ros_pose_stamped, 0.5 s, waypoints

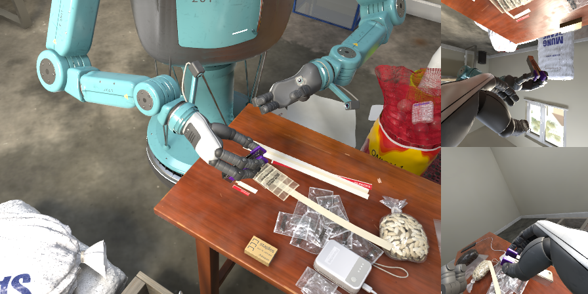R 537 -9 170, 22 90 -37, 98 -21 6, 25, tips 15 27 124, 21 67 125, 4 67 125. L 472 49 237, 70 -50 51, 24 84 49, 42, tips 15 -18 124, 21 -75 125, 4 -75 125. Camera 987 -169 725, -65 14 -75, 20 98 0
right_pose: {position: {x: 0.5374, y: -0.0091, z: 0.1702}, orientation: {x: -0.633, y: -0.534, z: -0.451, w: 0.332}}
right_gripper: {position: 0.0252}
right_thumb: {thumb_x: 0.0146, thumb_y: 0.0266, thumb_z: 0.1240}
right_index: {index_x: 0.0209, index_y: 0.0670, index_z: 0.1253}
right_middle: {middle_x: 0.0041, middle_y: 0.0666, middle_z: 0.1249}
left_pose: {position: {x: 0.4721, y: 0.0492, z: 0.2373}, orientation: {x: 0.286, y: 0.406, z: -0.006, w: 0.868}}
left_gripper: {position: 0.0418}
left_thumb: {thumb_x: 0.0148, thumb_y: -0.0183, thumb_z: 0.1241}
left_index: {index_x: 0.0211, index_y: -0.0750, index_z: 0.1250}
left_middle: {middle_x: 0.0042, middle_y: -0.0752, middle_z: 0.1251}

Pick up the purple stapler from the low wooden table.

right_pose: {position: {x: 0.5354, y: -0.0188, z: 0.2402}, orientation: {x: -0.550, y: -0.445, z: -0.565, w: 0.424}}
right_gripper: {position: 0.0111}
right_thumb: {thumb_x: 0.0161, thumb_y: 0.0421, thumb_z: 0.1200}
right_index: {index_x: 0.0204, index_y: 0.0571, index_z: 0.1228}
right_middle: {middle_x: 0.0041, middle_y: 0.0606, middle_z: 0.1229}
left_pose: {position: {x: 0.4650, y: 0.0150, z: 0.2223}, orientation: {x: 0.161, y: 0.522, z: -0.065, w: 0.835}}
left_gripper: {position: 0.0419}
left_thumb: {thumb_x: 0.0146, thumb_y: -0.0187, thumb_z: 0.1244}
left_index: {index_x: 0.0210, index_y: -0.0750, index_z: 0.1250}
left_middle: {middle_x: 0.0042, middle_y: -0.0754, middle_z: 0.1251}
